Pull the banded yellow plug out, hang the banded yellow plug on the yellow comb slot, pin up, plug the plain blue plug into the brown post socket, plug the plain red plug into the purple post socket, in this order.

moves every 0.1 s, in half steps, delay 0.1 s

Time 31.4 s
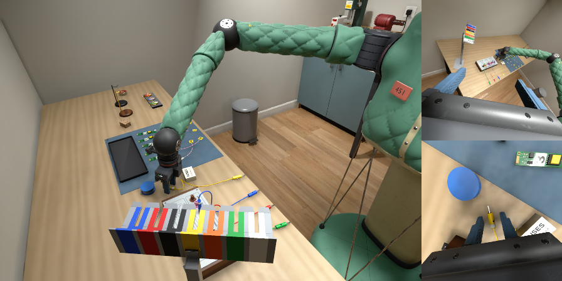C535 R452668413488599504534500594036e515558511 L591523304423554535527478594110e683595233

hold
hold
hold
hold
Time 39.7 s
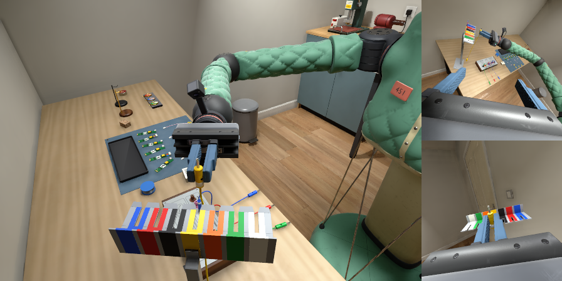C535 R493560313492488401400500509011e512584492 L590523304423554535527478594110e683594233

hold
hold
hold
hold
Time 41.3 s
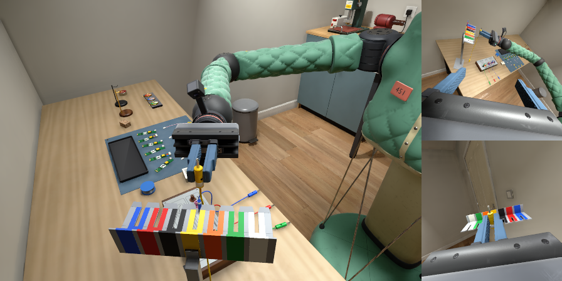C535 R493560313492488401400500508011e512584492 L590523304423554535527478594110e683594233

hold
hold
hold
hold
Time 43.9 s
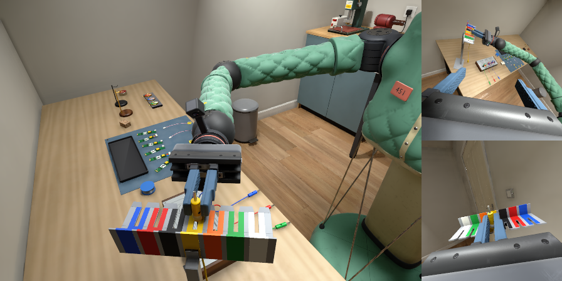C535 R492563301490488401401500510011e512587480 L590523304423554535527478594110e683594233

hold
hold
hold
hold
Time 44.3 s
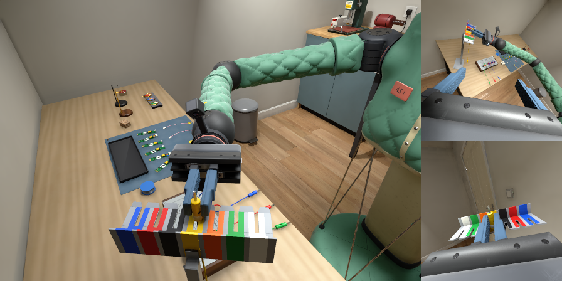C535 R492563301490488401401500510011e512587480 L590523304423554535527478594110e683594233

hold
hold
hold
hold
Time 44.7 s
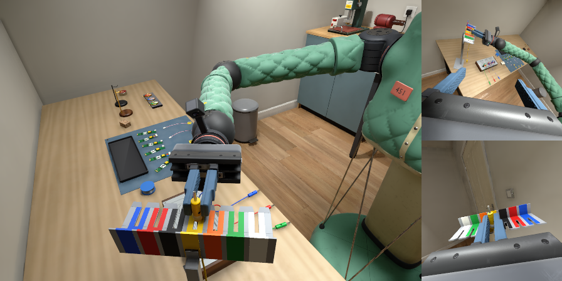C535 R492563301490488401401500510011e512587480 L590523304423554535527478594110e683594233

hold
hold
hold
hold
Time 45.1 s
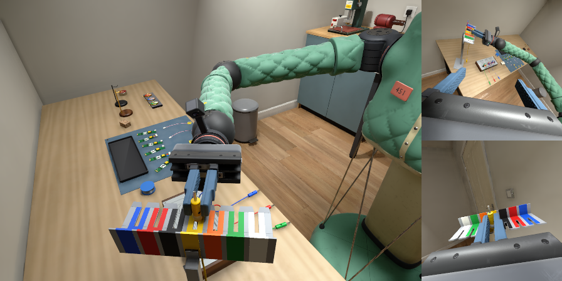C535 R492563301490488401401500510011e512587480 L590523304423554535527478594110e683594233

hold
hold
hold
hold
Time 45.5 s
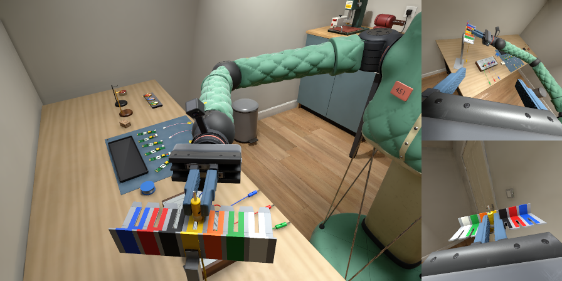C535 R492563301490488401401500510011e512587480 L590523304423554535527478594110e683594233

hold
hold
hold
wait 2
R502498503500500500517
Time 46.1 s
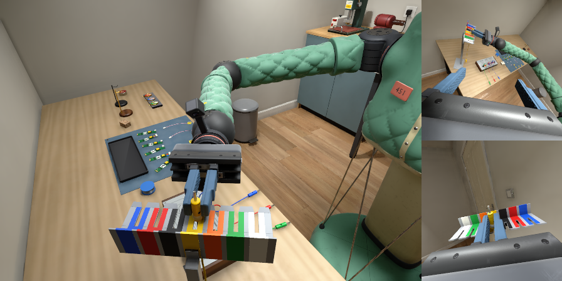C535 R492563301490488401401500510011e512587480 L590523304423554535527478594110e683594233

hold
hold
hold
hold
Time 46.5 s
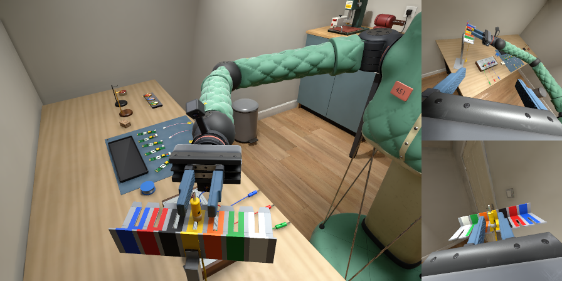C535 R492563301490488401401500510028e512588480 L590523304423554535527478594110e683594233

R500494507
R501494512
R505494529
R505494546500502500500
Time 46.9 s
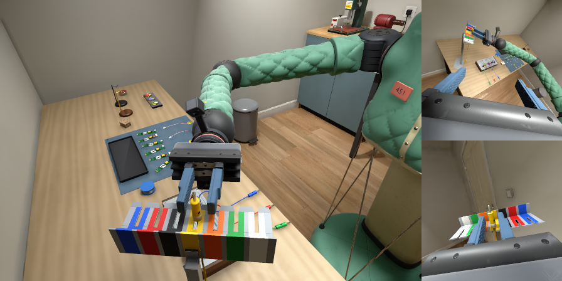C535 R493563303490488401401500510028e512587483 L590523304423554535527478594110e683594233

R506496564503508498500
R505500569510518493500
R503504566511524489500
R502508562513528487500
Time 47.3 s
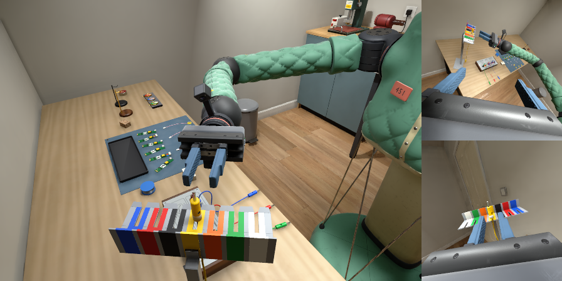C535 R493563317478494403402504522028e512588495 L590523305423554535527478594110e683594233

R502516562517528487500
R505520559521526484500
R509528561523522480500e501448534
R513538560524516479500
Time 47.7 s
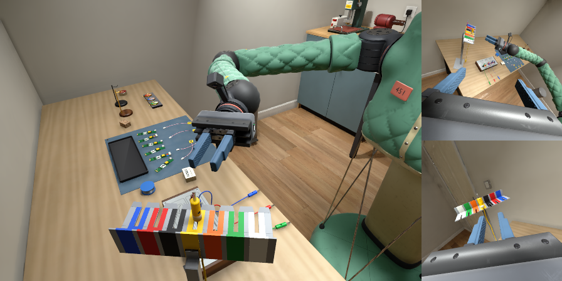C535 R494569329460512409409511541028e513582505 L590523304423554535527478594110e683594233

R518544557527512479500
R521550554530508477500
R522550551529506475500
R523550553529504475540e507446525
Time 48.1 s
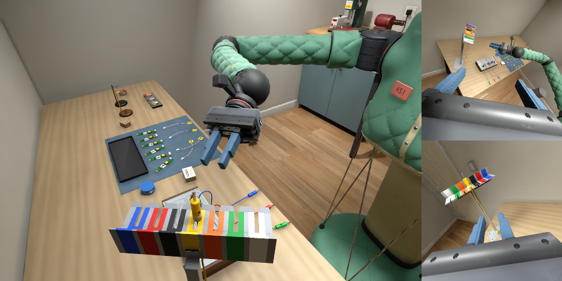C535 R498580341458536417415516550028e514570513 L590523304423554535527478594110e683595233

R525550552527504477540e507452515
R524548555529504475540
R526550553529504475533
R526550553529506475500
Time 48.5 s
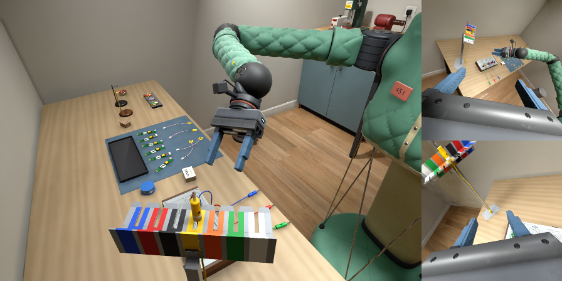C535 R503591352464559428420520557068e516561518 L590523304423554535527478594110e683594233

R524550555529506475500
R524548555529504475500e502486503
R527550555529504475500e501490502
R527548555527504477500e501490502
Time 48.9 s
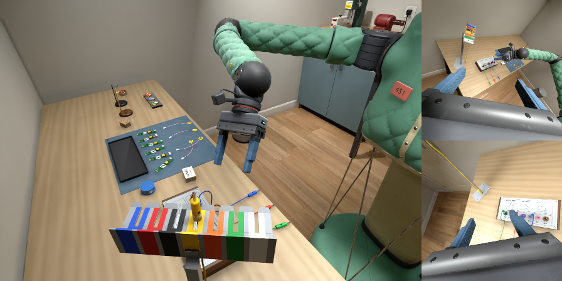C535 R508603364474579444426522564076e517558521 L590523304423554535527478594110e683594233

R527548555527506477500
R525546556529506475500
R525548556529504475500
R525546556527504477500
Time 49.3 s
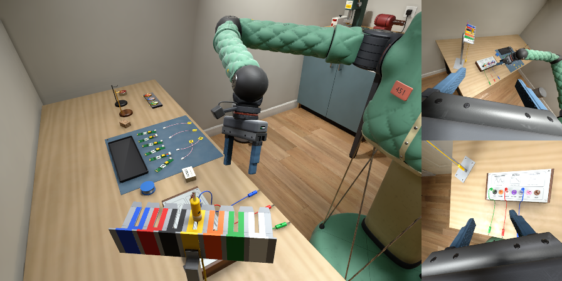C535 R514614375488592462433520571076e518557522 L590523304423554535527478594110e683595233

R527544555527506477500
R527544555529506475500
R528544556529504475500e496508488
R528544556527504477500e497508492
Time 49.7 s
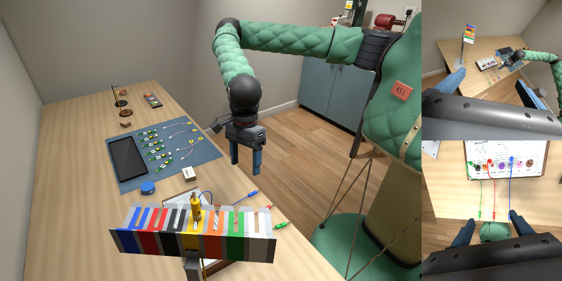C535 R519624387504598482439517577076e518558523 L590523304423554535527478594110e683595233

R527542555527506477500
R527544555527506477500
R525556549527506477500
R520568540527506477500
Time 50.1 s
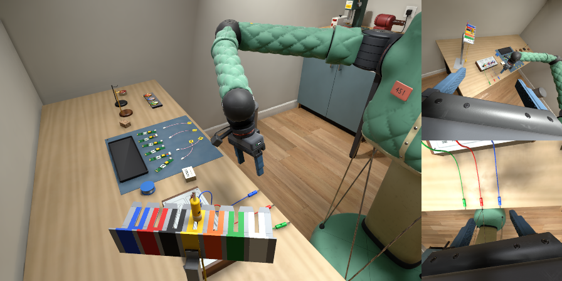C535 R525635398522598502445511583076e517562522 L590523304423554535527478594110e683595233

R513578527527506479500e486536458
R511586517527506482500e484540449
R506574508520506487500e487542450
R505558506516504491500e490536460
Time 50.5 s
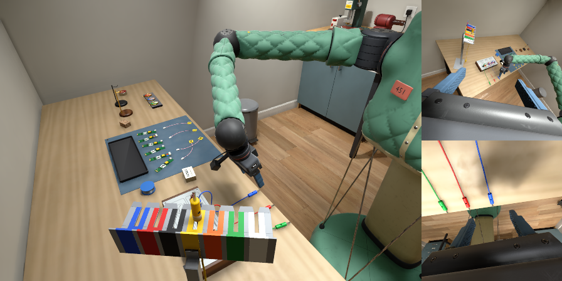C535 R527652402535592518450502586076e515570514 L590523304423554535527478594110e683595233

R502534506509502496500e494524472
R502514503503502498500e495510481
R502504503e497508487
hold
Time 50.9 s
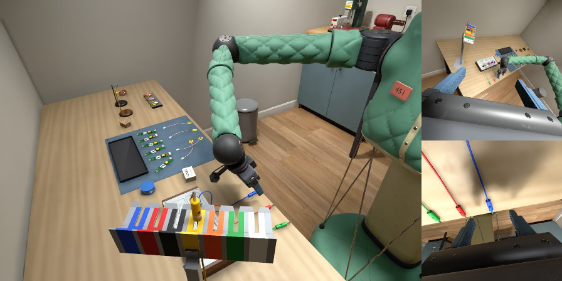C535 R527658402538590521451500587076e514572512 L591523305423554535527478594110e683594233

hold
R500500500500500500460
R501504502500498500460
R501512502500498500460
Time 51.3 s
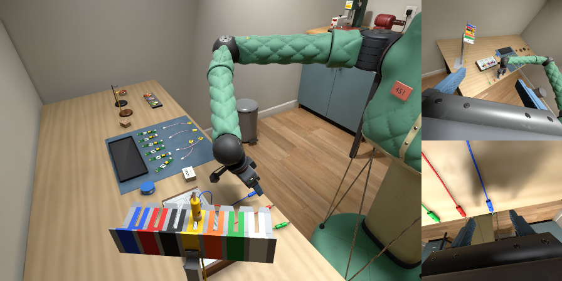C535 R527658402538590522451500587067e514573511 L590523304423554535527478594110e683594233

R501520502498498501461
R502528503
R502530503500498500500
R501526502
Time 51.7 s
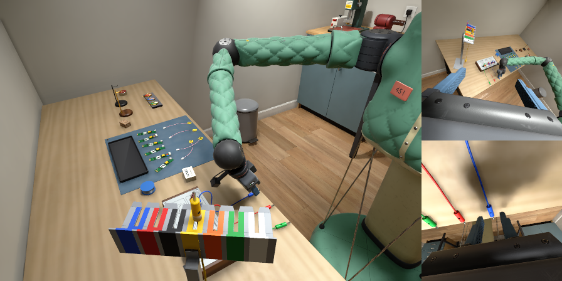C535 R527664402538590522449500586036e514576511 L590523305423554535527478594110e683594233

R501518502
R501510502
R501506502
hold
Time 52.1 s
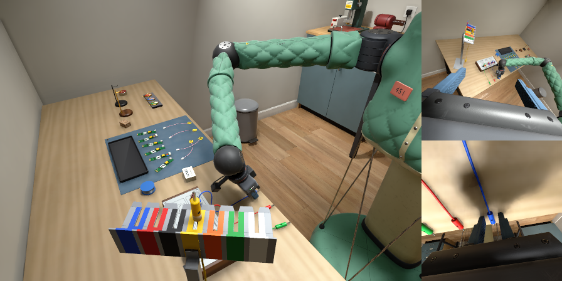C535 R527667402538590522449500586028e514578510 L590523304423554535527478594110e683594233

hold
R502498503500500500472
hold
hold
hold
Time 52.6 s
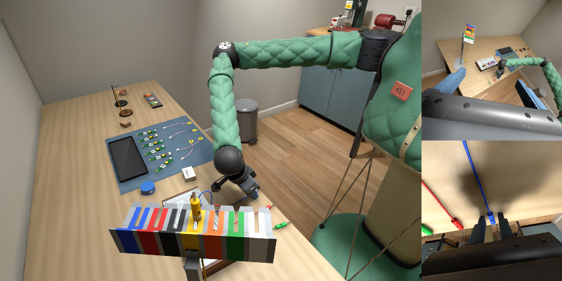C535 R527667402538590522449500586011e514578510 L590523304423554535527478594110e683594233

hold
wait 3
R500494503498500501500
R498488501498500504500
R496472501498500507500
